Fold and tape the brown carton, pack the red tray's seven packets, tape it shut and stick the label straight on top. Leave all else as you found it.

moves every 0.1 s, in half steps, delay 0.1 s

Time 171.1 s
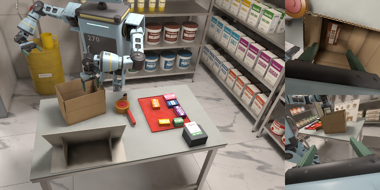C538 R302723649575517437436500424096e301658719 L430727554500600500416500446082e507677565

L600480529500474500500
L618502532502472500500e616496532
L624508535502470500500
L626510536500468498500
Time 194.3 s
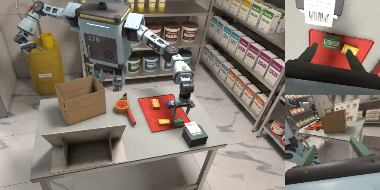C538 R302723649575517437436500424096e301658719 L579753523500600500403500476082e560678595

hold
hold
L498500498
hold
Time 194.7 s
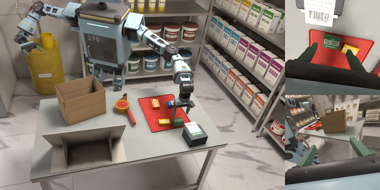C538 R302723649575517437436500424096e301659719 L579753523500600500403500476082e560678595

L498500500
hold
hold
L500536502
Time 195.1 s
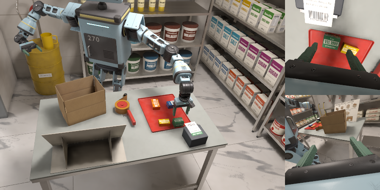C538 R302723649575517437436500424096e301659719 L579753522500600500403500476082e560678595

L502568502
L502576502
L500564500
L500554502
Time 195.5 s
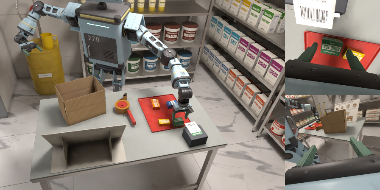C538 R302723649575517437436500424096e301659719 L579767523499600500403500475082e554686591

L500544502
L500524500
L500510500500500498470
hold
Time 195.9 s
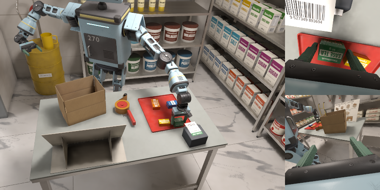C538 R302723649575517437436500424096e301659719 L579773523500600500403500475080e550690589

hold
hold
hold
hold
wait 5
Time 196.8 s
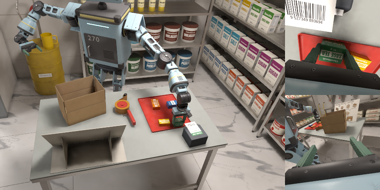C538 R302723649575517437436500424096e301659719 L579773523500600500403500475062e550690589

hold
L498458500498502502500
L494418501e560442536
L480400507500506500500e558434539
L456406508502512500500e546444537
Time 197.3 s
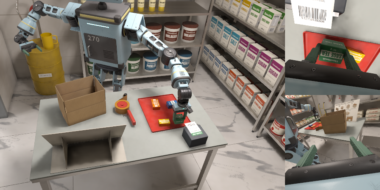C538 R302723649575517436436500424096e301658719 L577759523500600499403500478062e560680595

L437406509502518500500
L425402510502522502500
L419398511502524502500
L416398513502524500500
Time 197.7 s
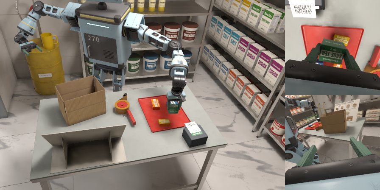C538 R302723649575517437436500424096e301659719 L562738526500600500400500493062e567671602

L415400510500524500500
L415400510500526502500
L410410512502526500500
L404422513502524500500
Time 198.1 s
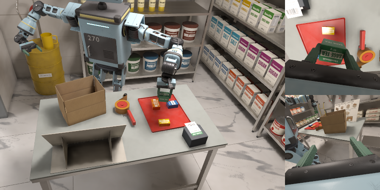C538 R302723649575517437436500424096e301659719 L544717529500600499401500511062e567667602

L394440513502524500500
L386460513500524500500e476498465
L379478516500526500500e469500460
L375490517502526500500
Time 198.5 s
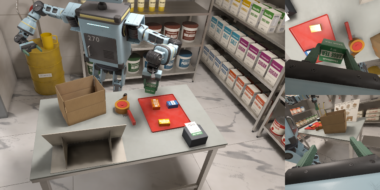C538 R302723649575517437436500424096e301659719 L519708532501600499404501530062e562667595

L371496516502524502500
L368504518502524500500
L370500518500524500500
L370498518500524500500e431506442
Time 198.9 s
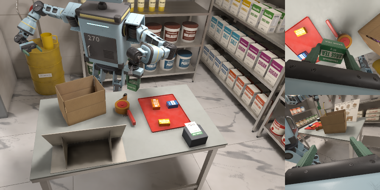C538 R302723649575517437436500424096e301658719 L491708536501600500411500546062e550670583

L371500516500524502500
L371500516500524502500e416500448
L368500518500524502500e409486452
L370504518500524500500e404486458
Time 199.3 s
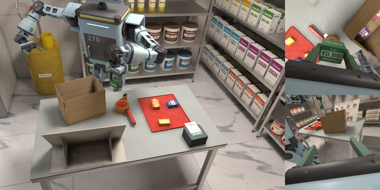C538 R302723649575517437436500424096e301658719 L463708540500600500421500562062e532669571

L373510517500524500500e397498462
L371514516500524500500
L373516517498524500500
L372518519498524502500
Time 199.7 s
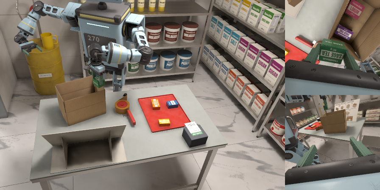C538 R302723649575517437436500424096e301659719 L435711544501600500434500575062e508670564

L379524518500524502500
L389536516500522500500
L412554512500516500500e421516508
L448582507500510502500e456532508
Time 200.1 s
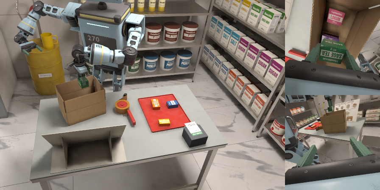C538 R302723649575517437436500424096e301659719 L411719548501600500447500585062e486672565

L480604500e484548509
L496616499
L502620498
L502624498498500500500
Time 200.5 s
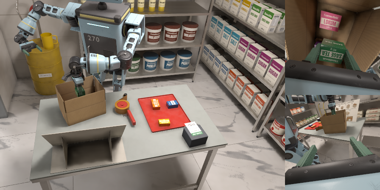C538 R302723649575517437436500424096e301658719 L408743548500600500448499585062e483684567

L502620498
L502614498
L502598500
L500572500
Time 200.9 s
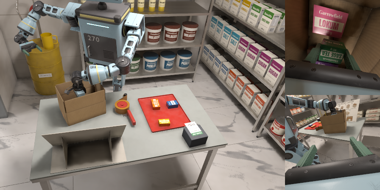C538 R302723649575517437436500424096e301659719 L409767548500600500448500586062e480696572

L500544500
L502520500
L502504500500500500516
hold
